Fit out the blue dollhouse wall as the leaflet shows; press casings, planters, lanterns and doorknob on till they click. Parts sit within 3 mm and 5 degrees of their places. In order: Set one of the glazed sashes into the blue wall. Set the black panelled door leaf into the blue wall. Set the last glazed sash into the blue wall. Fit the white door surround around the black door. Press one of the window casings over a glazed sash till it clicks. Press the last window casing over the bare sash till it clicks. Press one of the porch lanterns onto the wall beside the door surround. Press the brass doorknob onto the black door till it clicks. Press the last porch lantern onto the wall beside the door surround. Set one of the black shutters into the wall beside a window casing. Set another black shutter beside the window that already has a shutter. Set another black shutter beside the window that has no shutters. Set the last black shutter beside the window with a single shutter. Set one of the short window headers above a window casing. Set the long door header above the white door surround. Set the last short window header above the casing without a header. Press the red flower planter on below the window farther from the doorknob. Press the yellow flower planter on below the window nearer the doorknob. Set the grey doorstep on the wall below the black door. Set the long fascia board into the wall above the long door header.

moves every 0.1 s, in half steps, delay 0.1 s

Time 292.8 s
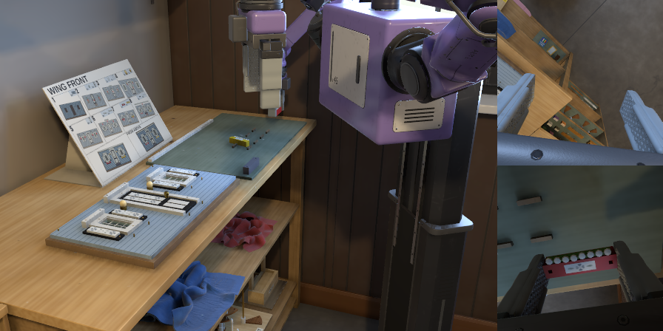C522 R522634705500600501536499593071e574523671 L506555455500600500524500403094e582515424

R450500378e480480497
R450500378e477488500
R450500378e469492503
R450500378e464498506
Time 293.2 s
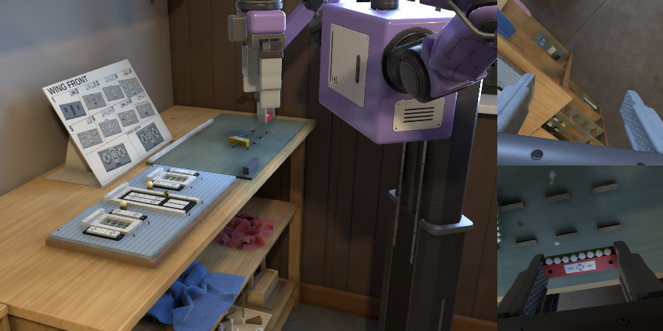C522 R512634681500600500536499593071e569518670 L505555455500600500524500403094e582515424

R450500378e459504510
R450500378
R451500380
R451500380
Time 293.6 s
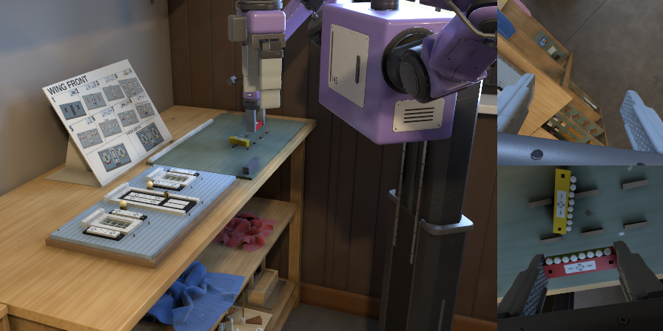C522 R503634660501600500536500593071e561520673 L505555455500600500524500403094e582515424

R450500378
R450500378e429556521
R450500378e422566519
R451500380e416578513
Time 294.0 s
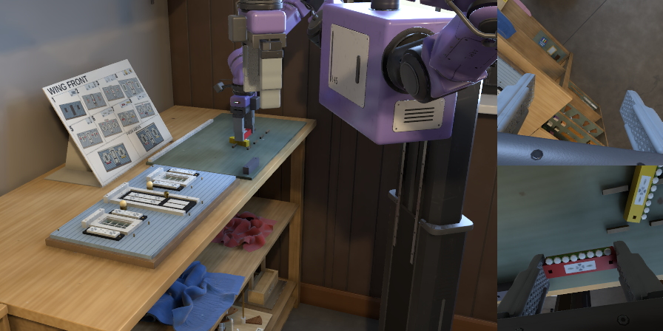C522 R494634638501600500536500593071e550530677 L505555455500600500524500403094e582515424

R450500378
R449500380
R450500378
R448500378
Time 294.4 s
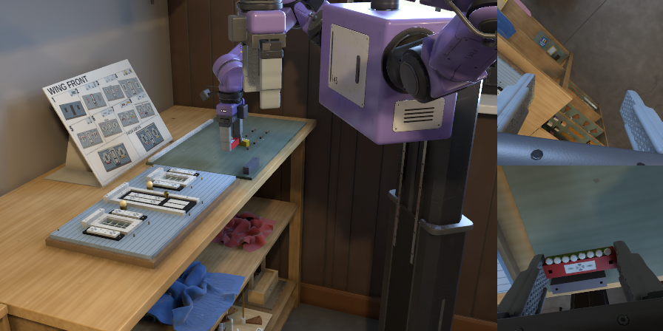C522 R486634620501600500536500593071e538543678 L505555455500600500524500403094e582515424

R450500378
R450500378
R450500378e409606424
R450500378
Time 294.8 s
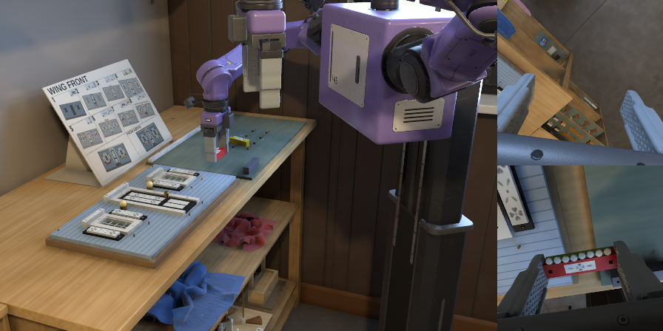C522 R476634596501600500536500593071e517568668 L505555455500600500524500403094e582515424

R452500377
R452498377
R452500377
R450500378
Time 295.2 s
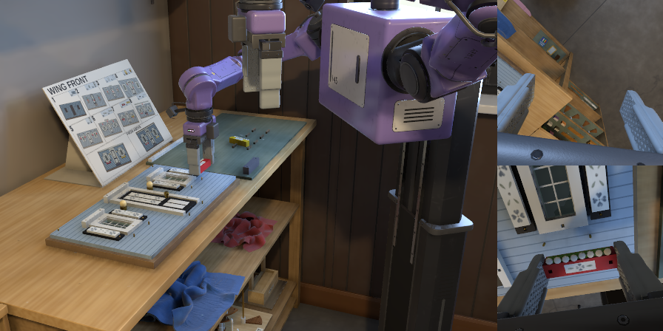C522 R467634574501600500536499593071e502579650 L505555455500600500524500403094e582515424

R451500380
R451498380
R451500380e457512379
R451500380
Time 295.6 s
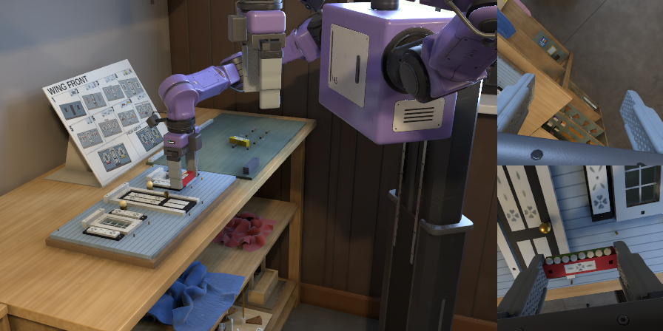C522 R460634555501600501536499593071e493581635 L505555455500600500524500403094e582515424

R451500380
R449500380
R449502382
R451506386
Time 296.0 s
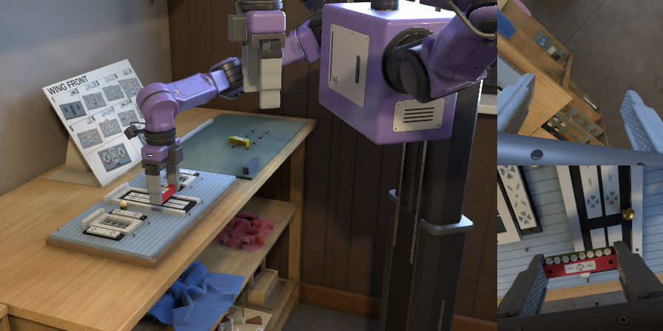C522 R451634534501600501536499593071e487581612 L505555455500600500524500403094e582515424

R457512398
R463520415
R473528442
R483532466
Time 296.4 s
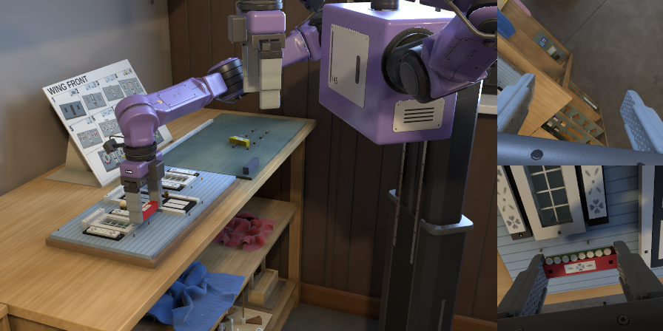C522 R444636516501600501536499593071e488577588 L505555455500600500524500403094e582515424

R491526486
hold
hold
hold
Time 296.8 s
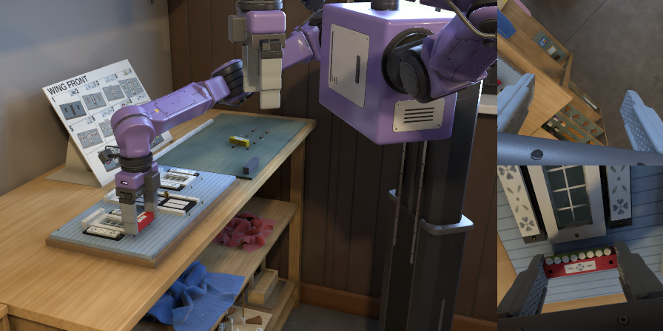C522 R442640513500600500536500593071e491577581 L505555455500600500524500403094e582515424

hold
R496502501
R495504504
R495506504
R497508503
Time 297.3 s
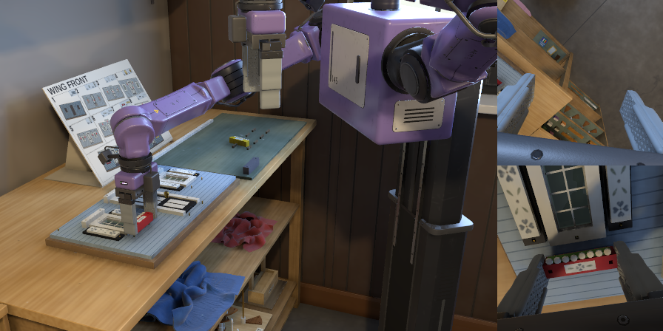C522 R441641514500600500536500593071e491577581 L505555455500600500524500403094e582515424

R498510501
R500510500
R500512500
R500514500
